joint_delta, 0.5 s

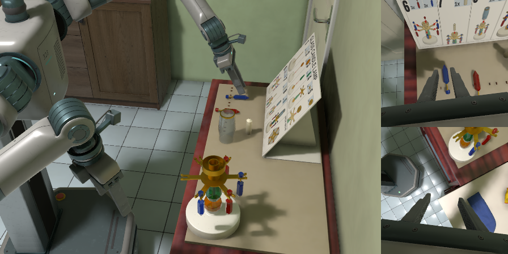R joints 116 95 -89 122 -73 102 -14, 387 -508 245, 14 15 -98, 71 -71 -1, 75. L joints 106 35 -124 98 75 -51 65, 734 208 64, 42 -5 -91, -11 -99 0, 32. Torso joints 643. Camera 592 -1168 988, -3 78 -63, 100 2 -2

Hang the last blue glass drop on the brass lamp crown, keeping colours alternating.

L473498497494470513516500
